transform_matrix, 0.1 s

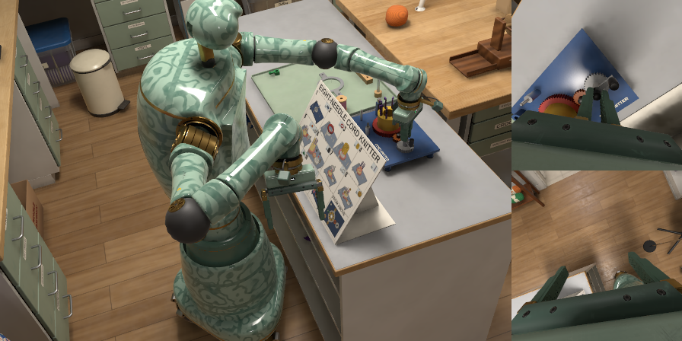R 344 -399 283, 10 -40 -91, -96 -26 1, 110. L 637 128 92, -1 0 -100, -51 -86 0, 14. Base. Camera 482 -1248 1241, -18 71 -68, 98 13 -12
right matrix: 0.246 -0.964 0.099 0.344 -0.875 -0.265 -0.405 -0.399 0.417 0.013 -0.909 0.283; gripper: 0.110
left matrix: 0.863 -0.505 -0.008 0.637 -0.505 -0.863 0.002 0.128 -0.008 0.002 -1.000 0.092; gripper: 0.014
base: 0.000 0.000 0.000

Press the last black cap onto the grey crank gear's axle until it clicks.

right matrix: 0.246 -0.964 0.099 0.345 -0.875 -0.265 -0.405 -0.399 0.417 0.013 -0.909 0.283
left matrix: 0.862 -0.506 -0.008 0.637 -0.506 -0.862 0.003 0.128 -0.008 0.002 -1.000 0.091; gripper: 0.008
